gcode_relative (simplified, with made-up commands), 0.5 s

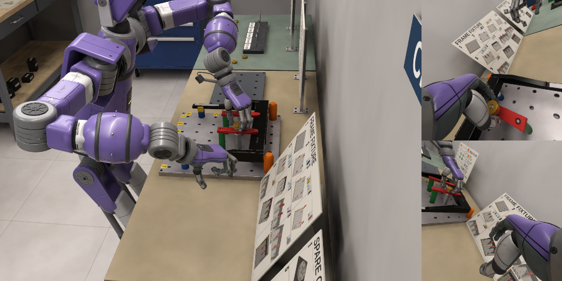R 392 -380 164, 14 10 -98, 80 57 17, 62, tips 15 8 124, 23 85 125, 6 85 126, -10 41 66. L 412 -16 105, -1 0 -100, -77 64 1, 35, tips 15 -22 124, 24 -72 125, 6 -72 126, -10 -40 66. Base. Camera 557 -1336 924, -15 82 -55, 99 14 -6

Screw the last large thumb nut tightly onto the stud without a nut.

T1 G91 G1 X0.0 Y0.0 Z0.0 A0.0 B0.0 C0.0 S61.5
T2 G91 G1 X0.6 Y-0.4 Z0.1 A-0.1 B-0.4 C57.6 S35.4
